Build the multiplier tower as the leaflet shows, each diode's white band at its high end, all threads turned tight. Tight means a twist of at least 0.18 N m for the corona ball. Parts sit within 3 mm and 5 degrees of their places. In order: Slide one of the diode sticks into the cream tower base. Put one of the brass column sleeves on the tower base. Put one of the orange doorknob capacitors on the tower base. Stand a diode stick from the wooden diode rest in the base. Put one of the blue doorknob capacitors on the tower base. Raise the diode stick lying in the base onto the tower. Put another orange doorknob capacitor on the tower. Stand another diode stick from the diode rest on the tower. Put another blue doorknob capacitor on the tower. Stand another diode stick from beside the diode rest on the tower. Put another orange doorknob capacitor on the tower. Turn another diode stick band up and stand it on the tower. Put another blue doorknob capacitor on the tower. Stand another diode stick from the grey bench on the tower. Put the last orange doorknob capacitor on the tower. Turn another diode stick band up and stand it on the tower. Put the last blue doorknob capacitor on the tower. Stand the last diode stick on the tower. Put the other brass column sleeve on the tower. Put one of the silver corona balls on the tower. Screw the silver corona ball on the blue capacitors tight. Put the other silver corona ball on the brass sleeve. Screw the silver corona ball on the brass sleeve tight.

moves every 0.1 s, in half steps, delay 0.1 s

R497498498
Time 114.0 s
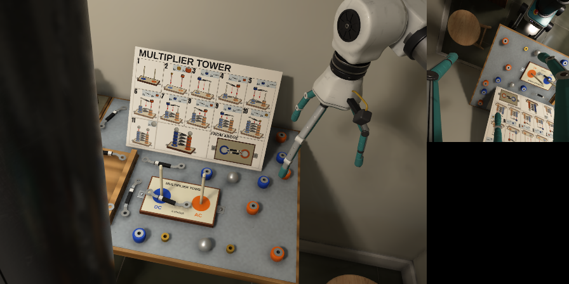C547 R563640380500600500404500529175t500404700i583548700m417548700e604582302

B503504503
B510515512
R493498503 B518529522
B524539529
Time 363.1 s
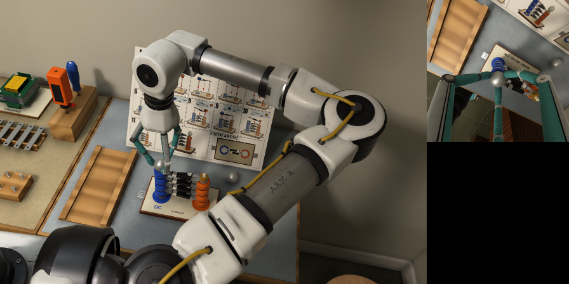C547 R482680396500600500598500481027t500480699i519509699m484511699e563604361

R498498499500568500500t500519494i475489491m519484492
R500498500500572500500t500521493i470490489m520481490
R500498500500570500500t500522493i468490488m520479490e503494492
R500498500500552500500
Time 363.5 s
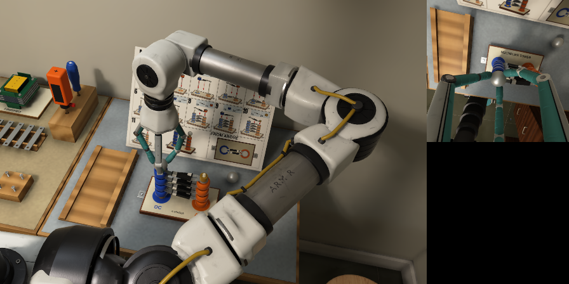C547 R482680396499600500585500448027t500480699i520507699m486512699e563603360

Ri468491489m519479490
hold
Ri468492488m519477489
hold
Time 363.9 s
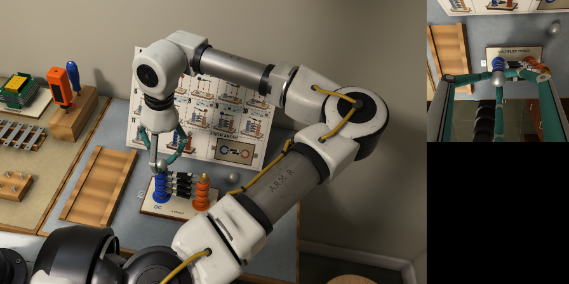C547 R482680396499600500575500434027t500480699i520507699m486512699e563601360

hold
R500498500501528498500i467493488m518476490
R500498500501548498500
R500498500500546500500
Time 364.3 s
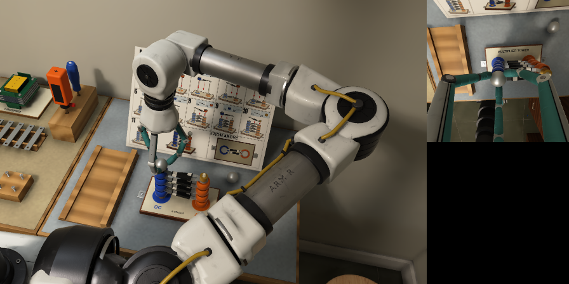C547 R482680396499600500571500429027t500480699i519508699m485511699e563601360

R500498500500530500500
Rt501522493i467493488m518475489
hold
hold
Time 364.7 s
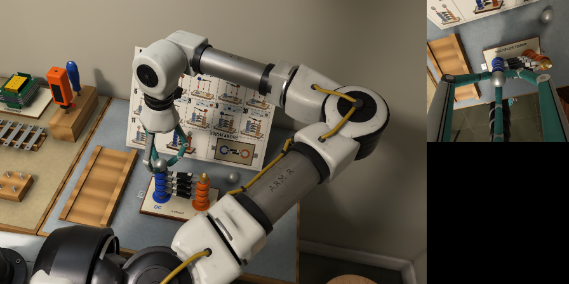C547 R482680396499600500559500419027t500480699i519508699m485511699e563601360

Rt501522493i466494488m518474489
Rt501516495i474495492m514481493
R501500498t500506499i491498498m505493498
Rt500499500i501500500m499500500
Rt500499500i501501500m499500500
R498496499t500499500i501502500m499500500
R498484499t500499500i502502500m499500500
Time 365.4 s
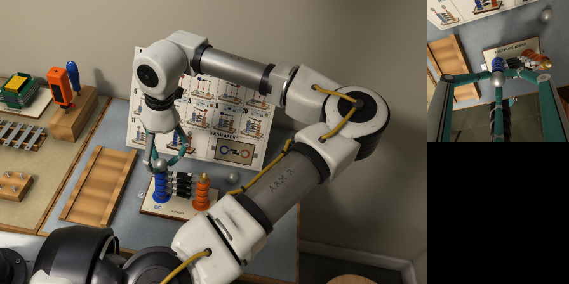C547 R482680397499600500558500419031t500478699i521508699m483513699e563601360

R503470499500498500500t500495500i504503500m494502500e502488489
R525456510500484500500t500488500i508506500m488505500
R552452519500466500500t500487500i510508500m487506500
R583472530500442500500t500492500i507506500
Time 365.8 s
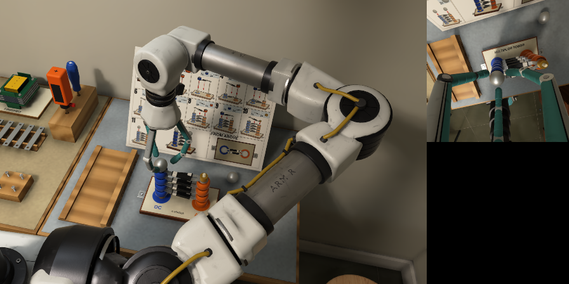C547 R484676397499600500560500420044t500471699i525513699m476515699e564599358

R602498538500420500500m496501500
R610522541501406498500e545548451
R608534540501396498500e543546452
R604540539501392498500
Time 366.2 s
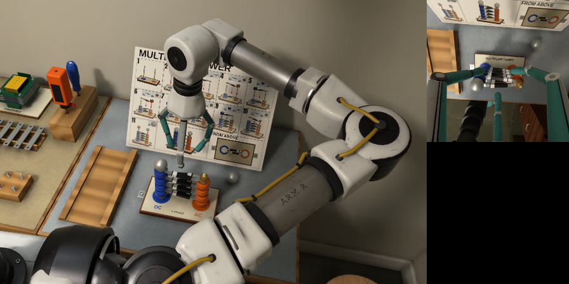C547 R498674403499600500585501447061t500463699i532518699m468519699e571605351

R602540538501390498500
R599546536501390498500
R596552534501388498500
R588568531501390498500e520538475
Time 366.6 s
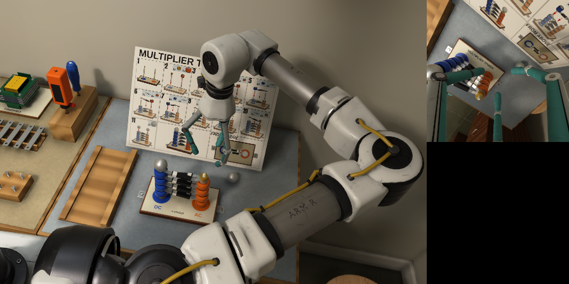C547 R515681409499600500600501504061t500463699i532518699m468518699e576612345

R577582529501394498500e516536477
R560596522501404498500
R543600515501416498500
R524588507500438500500
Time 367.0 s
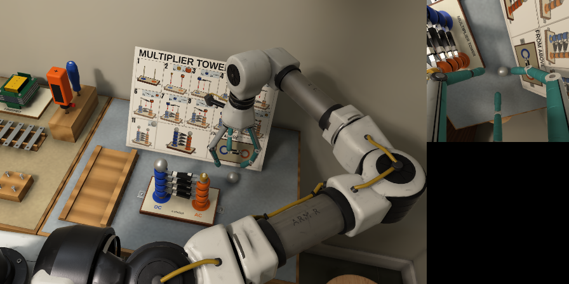C547 R529694415500600500581500559061t500463699i532518699m468518699e579617341

R511564505500460500500
R502536501500478500500
hold
R497504498
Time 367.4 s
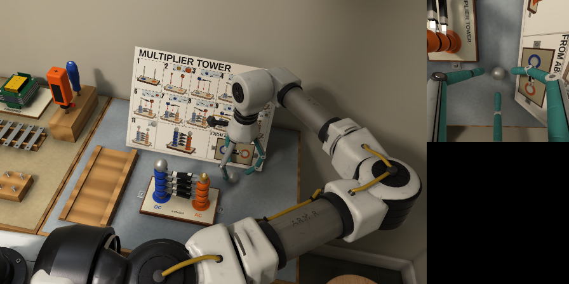C547 R532706416500600499561501579061t500463699i532518699m468518699e579622341

hold
hold
hold
R498510499503500499500t500505500i496498500m504498500
R498524499
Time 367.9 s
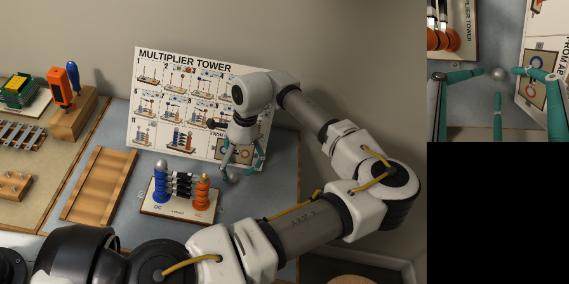C547 R532707416500600499560501580061t500463699i532518699m468518699e579622342

R498532496t500505500i496498500m504498500
R497530498t500505500i496498500m504498500
R497524498t500505500i496498500m504498500
R498518499t500505500i496498500m504498500
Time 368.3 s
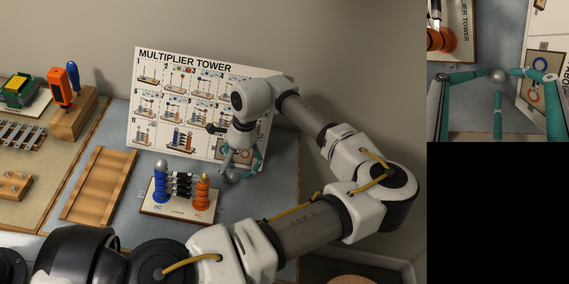C547 R532711416500600500560500580050t500470699i527516699m473516699e579624341

Rt500505500i496498500m504498500
R498506499t500505500i496498500m504498500
Rt500505500i496498500m504497500
Rt500505500i496497500m504497500
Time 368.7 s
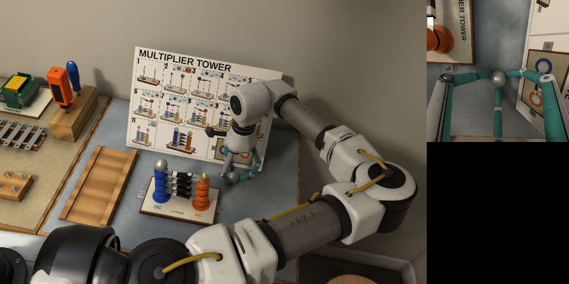C547 R532714416500600500560500580037t500477699i522513699m478513699e579625342

Rt500499500i496497500m504498500
Rt500501500i499499500m501499500
Rt500506498i494497498m506497498
Rt500511497i489494496m511494496
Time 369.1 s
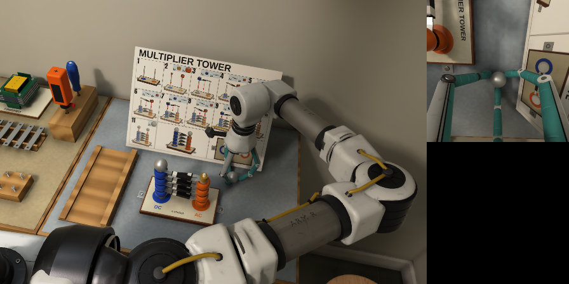C547 R532714416500600500560500580032t500479700i520511700m480511700e579625342

R497496498t500511497i486492495m514492495
R497486498i486491495m514492495
R496470495500498500500
R487444487500490500500m514493496
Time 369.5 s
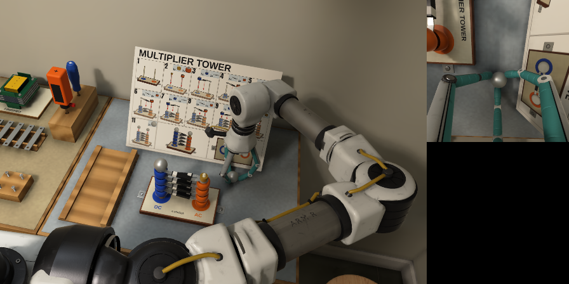C547 R532713416500600500560500580029t500481699i519511699m481510699e579625342

R475422473500476500500i486492495m514494496
R459404457500458500500
R448396445500438500500e507472478
R442394439500424500500e506466477
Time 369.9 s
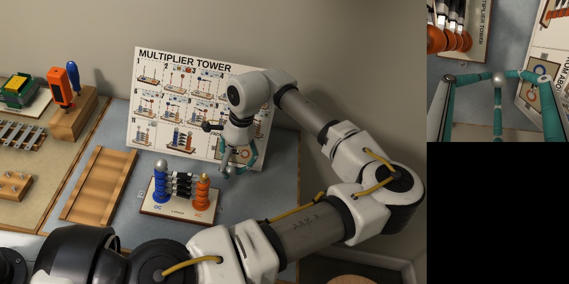C547 R528702412500600501547500588029t500481699i519511699m482511699e580622340

R440394435500416500500
R439394434500414500500
R438396431498414499500
R440404435498424499500
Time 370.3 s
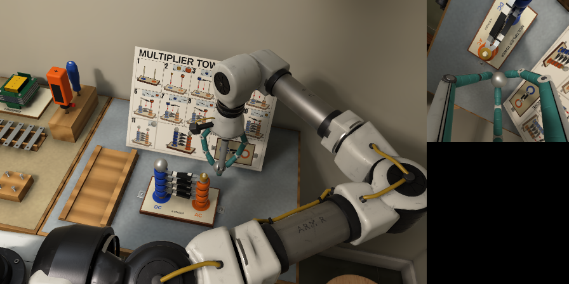C547 R519685401499600501504499600028t500481699i519511699m482511699e580616337

R446418441498436499500
R458452455500456500500
R473486472499472502500
R486506485499486502500
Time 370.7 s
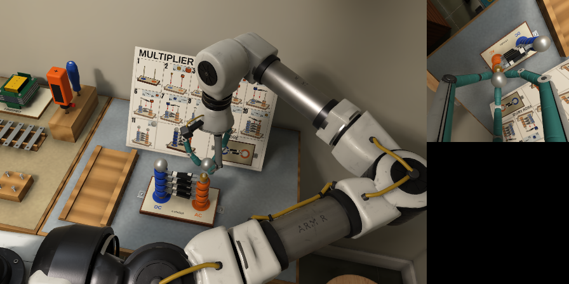C547 R511674393500600501470499595028t500481699i519511699m482511699e579613338

R493510493
Ri485493495m514495496
hold
hold
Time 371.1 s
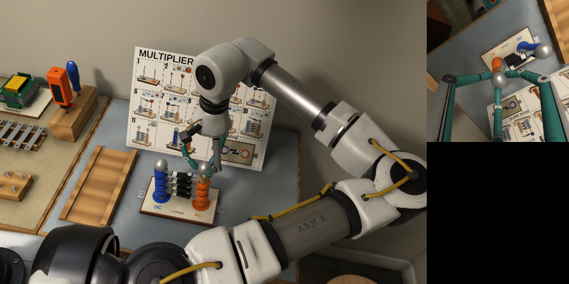C547 R510675392499600500466499594028t500482699i519511699m482511699e580613337

hold
R498504499498500499500
R499510497
R499512497
R499512497501500498500
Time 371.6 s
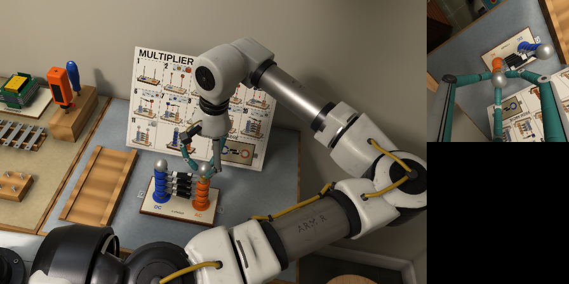C547 R510676392499600500466500594028t500482699i519511699m482511699e580614338

R498510496
R497508498i486493495m515495495
R497506498500508500500
R498504499500522500500
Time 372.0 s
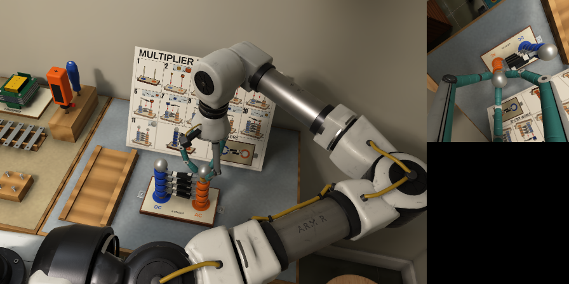C547 R510678391500600500466500594028t500482699i519512699m482511699e580614338

R498504499500560500500
R497502498500600500500
R497502498500632500500i484494495m513494496
R498502499500646500500
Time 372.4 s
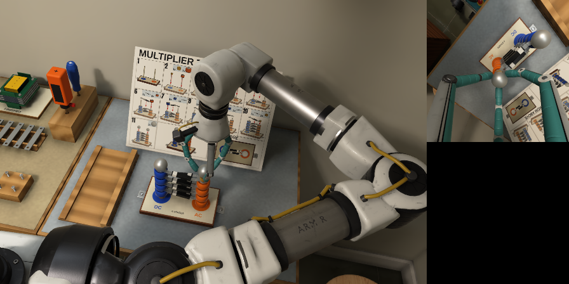C547 R510679391500600500500500600028t500482699i521511699m483512698e580615338

R498502499500652500500
R500502500500654500500i483495495
R500500500498654499500
R500500500498654499500
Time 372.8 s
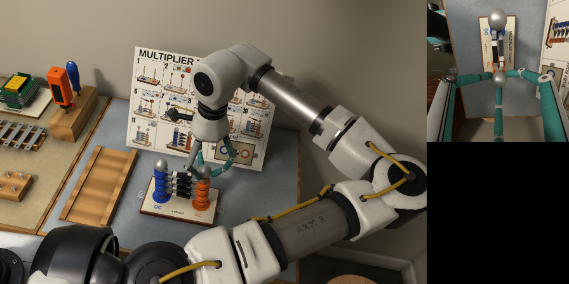C547 R510679391500600500574500568028t500482699i521511699m484512698e580615338

R501500498498654499500i482496495m512494496
R503502499500654500500
R504500498500654500500
R504500498500654500500
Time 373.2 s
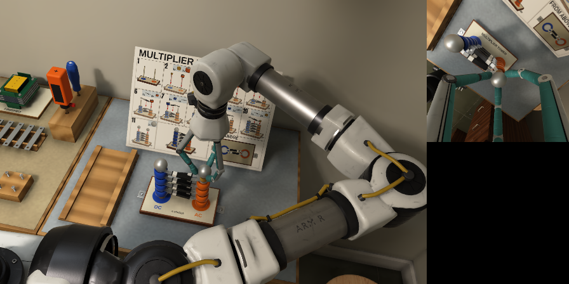C547 R509679392499600500600501490028t500481699i520510699m483510698e580615338

R502500497498656499500
R503500495498656499500
R503500495498654499500
R502500494498654499500
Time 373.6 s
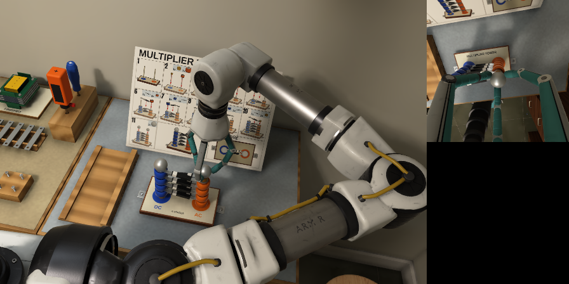C547 R509679392499600500559501419028t500480699i519510699m482509698e580616338

R502500494498654499500t501510497i483495495m514497497
R502500494498654499500
R500500493498654499500
R500500493498654499500
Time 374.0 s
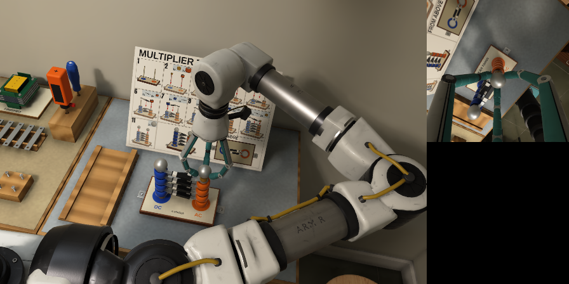C547 R510679392499600500479500402029t500480699i517511699m480510699e580616338

R499500494498654499500i487493495m516496495
R497500493498654499500
R496498495498654499500
R498498496500654500500i489493496m516495495
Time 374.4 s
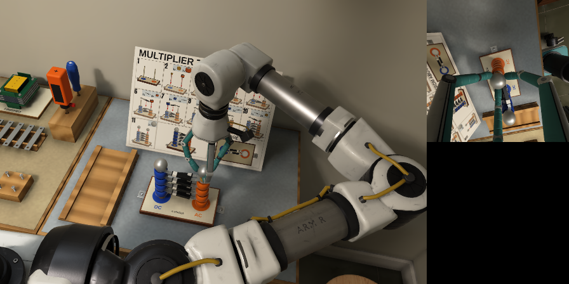C547 R510679392500600500413500451028t500481699i515512698m481512699e580616338

R498498496500654500500
R498498496500646500500
R498498496500608500500
R498498496500562500500t500509498i488493497m515492495
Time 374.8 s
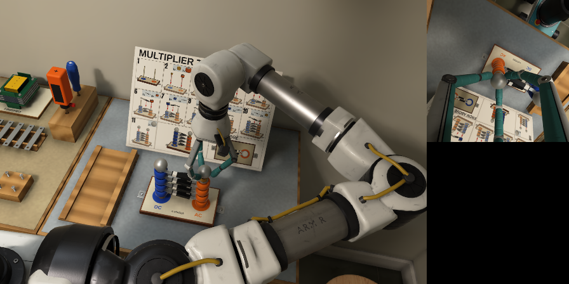C547 R510679392500600500405500530028t500482699i517512698m482513699e580617338

hold
hold
Ri488492496m514491495
Rt500507498i489492497m512491496
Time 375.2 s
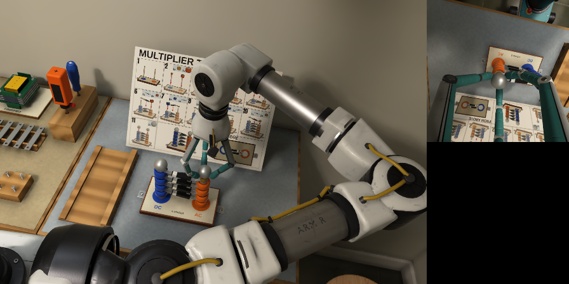C547 R510679392500600500412500547028t500482699i517512699m483514699e580617338

R497498498500502500500t500505498i492494497m509493497
R497498498500508500500t500502499i497498499m503498499
R497498498500514500500t500499500i500501500m500501500
R497498498500516500500i501501500m499501500
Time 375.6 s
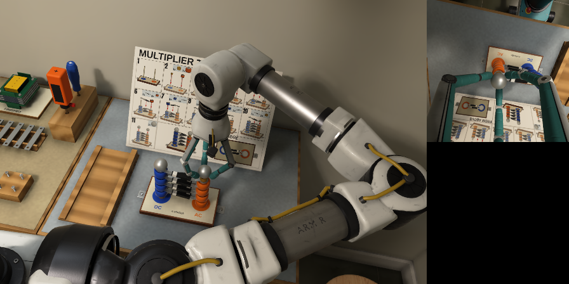C547 R510679392500600500413500549029t500481699i518512699m482514699e580617338

R497496498500506500500t500499500i501501500m499501500
R498496499500460500500t500498500i502501500m498501500
R498496499500408500500t500494500i504502500m496501500
R498498499500368500500i503501500m497500500
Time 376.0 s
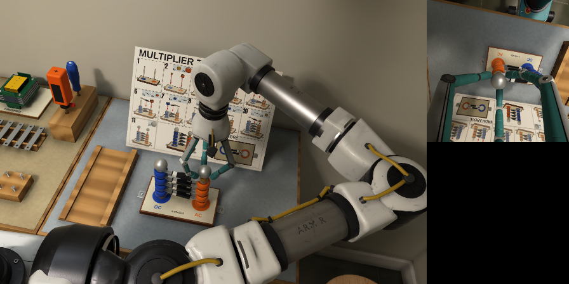C547 R510679391499600500410500544034t500479699i520514699m480516699e580617338

R497498498501348498500t500496500i502500500m498498500e503506495
R497498498501342498500
R497496498501338498500
R498496499500338500500t500499501m500499500
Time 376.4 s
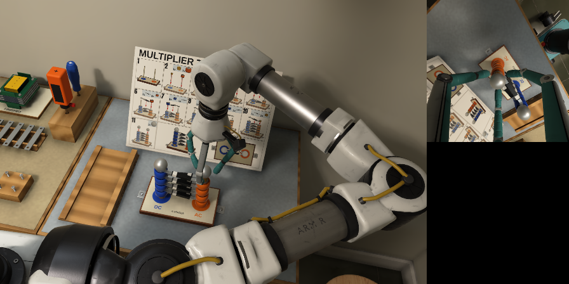C547 R510679392500600500407500465041t500474699i522514699m477514700e580618338

R498498499500338500500e505508493
R498496499500338500500i501499500
R497496498500338500500
R497496498500338500500e505504493
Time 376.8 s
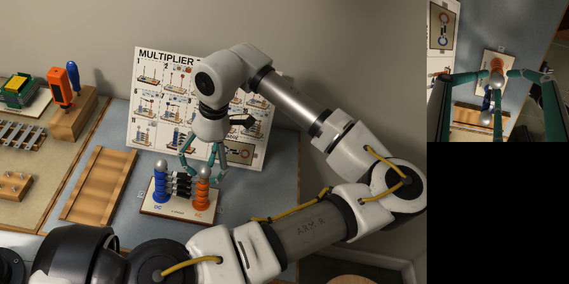C547 R510679392500600500469500405041t500473700i523513699m477514700e580619339

R497498498502338501500
R497498498502336501500
R498498496502336501500
R498498499501336498500e503506495
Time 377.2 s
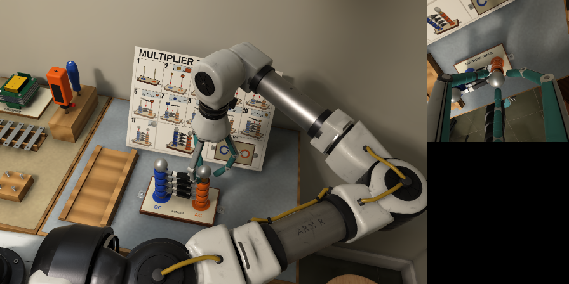C547 R510679391499600500555500417041t500473700i523513699m477514700e580620339

R498496499501338498500
R497496498500338500500
R497496498500338500500
R498498499500338500500e505508493
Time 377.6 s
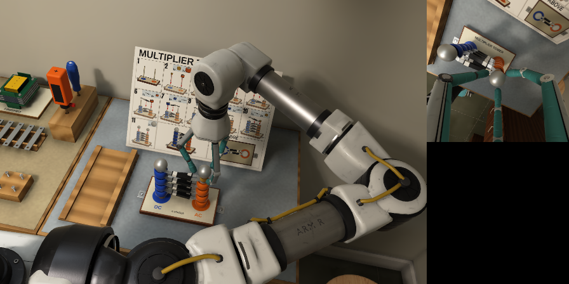C547 R510679391500600500600500491041t500473700i523513699m477514700e580620339

R498498499500338500500
R497496498500338500500
R497496498500338500500e505506493
R497496498500338500500
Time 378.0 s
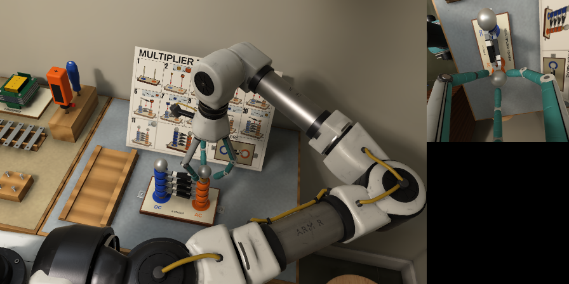C547 R510679392500600500569500572041t500473700i523513699m477514700e580622340

R498496499500336500500
R498496499500336500500e502502494
R498498499500346500500
R497498498500388500500
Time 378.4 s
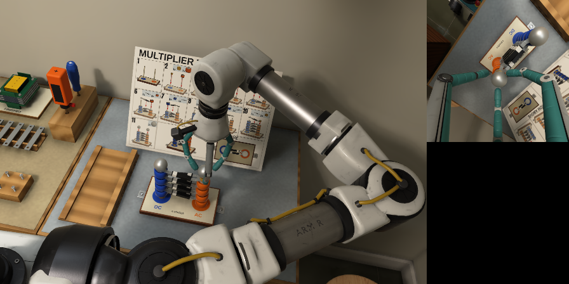C547 R510678392500600500487500599041t500473700i523513699m477514700e580622340

R497498498500436500500
hold
hold
hold
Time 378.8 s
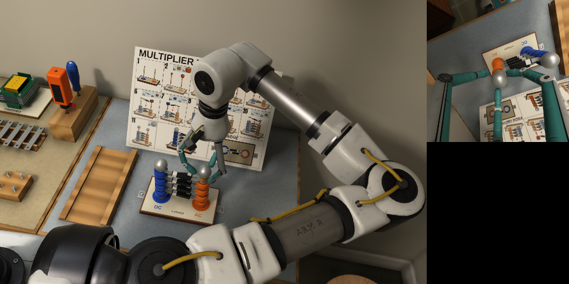C547 R510678392500600500451500587041t500473700i523513699m477514700e580622340

hold
R498498499500498500500t500504500i498499501m502498500
R498498499500494500500t500506500i496498501m504497500
Rt500506500i496498500m504498500
R496498499501502498500t500504500i495498500m505498500
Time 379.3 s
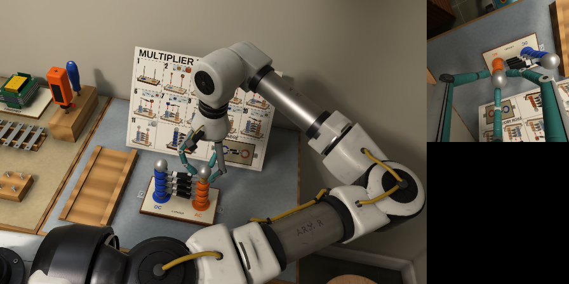C547 R510678392500600500449500586035t500477700i521512700m479512700e580622340

R496498499501544498500t500503498i494497498m504498498
R497498498500592500500t500507497i489494496m509495496
R497498498500632500500t500508497i488494496m511494496e503494492
R498498499500650500500i488495496
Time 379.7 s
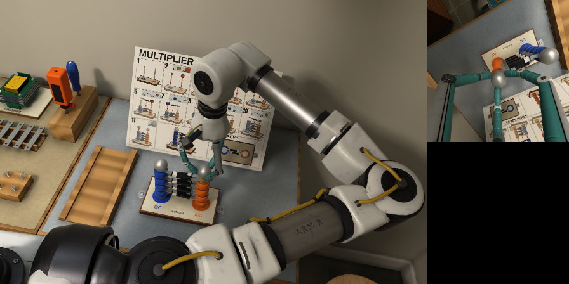C547 R510679392500600500466500594030t500480699i520510700m481511699e579623340

R498496499500658500500i487495496m510494497
R498496499500660500500t500508498
R498496499500662500500t500509498i485495496m511493497
R498498499500662500500i484495495e505496489
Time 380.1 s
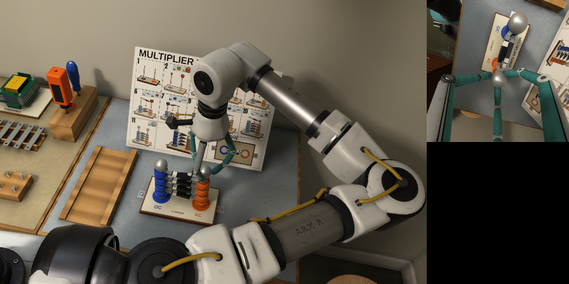C547 R510679392500600500547500588029t500481699i520509699m482510699e580622340

R498498499500660500500
R499498497500660500500t500510497
R501498498500660500500e502492489
R501498498500662500500
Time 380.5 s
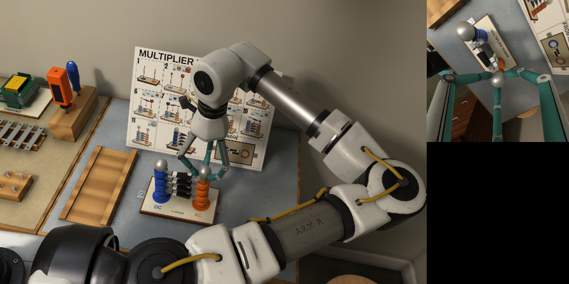C547 R509679392499600500598501519029t500480699i520509699m482509699e580621340

R501496498498662499500
R501498496498662499500
R501498496498662499500
R501498496499662497500t500510497i486496496m513496496e502492494
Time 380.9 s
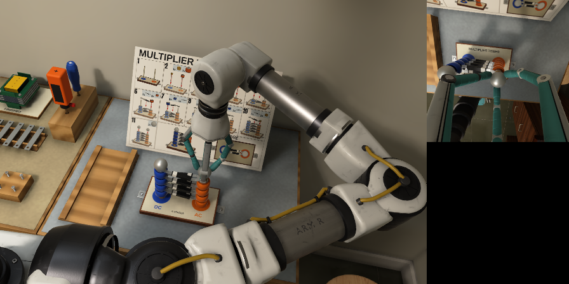C547 R509679392499600500577501436029t500480699i519509699m481508699e580620339

R501498496498660499500
R499498494498660499500
R499498494500660500500
R499498494500662500500e503496492
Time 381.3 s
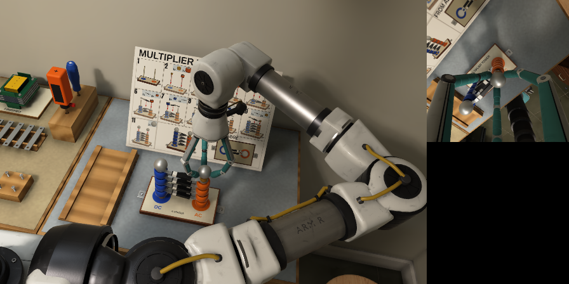C547 R510679392499600500499500400029t500480699i519509699m481509699e580619339

R499496494500662500500
R499496494498662499500
R499496494498660499500e499490497
R496498495498660499500
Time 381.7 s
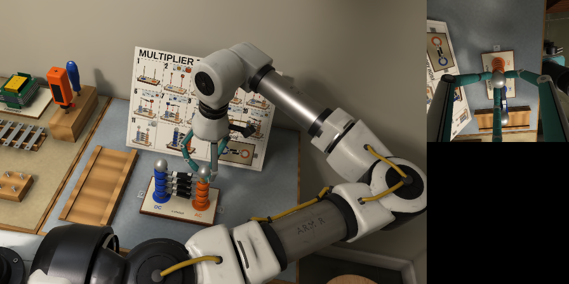C547 R510679392499600501421500438028t500481698i518510699m480509699e580618338

R496498495500660500500i488493496m515495496
R496498495500652500500
R498498496500612500500
hold
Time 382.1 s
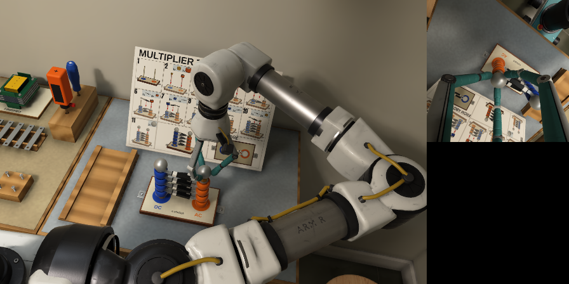C547 R510679392500600500402500521028t500481698i519510699m481510699e580617338

R497496498500528500500
Rt500508498i486494495
hold
hold
